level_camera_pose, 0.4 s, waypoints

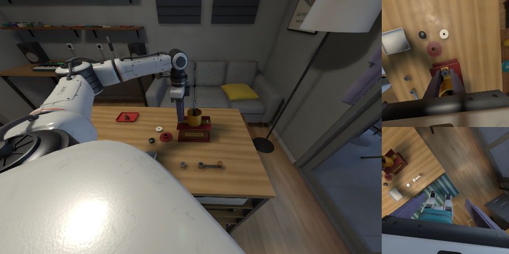R 247 71 92, 0 100 0, 68 0 -73, 128. L -48 384 502, 0 100 0, 12 0 99, 29. Base. Head 47 42. Camera 506, 0 67 74, 100 0 0
R562518273500600500568500427128 L488596376500600500512500599029 B500500500 E500500

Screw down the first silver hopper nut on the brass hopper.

L488596375500600500502500600000
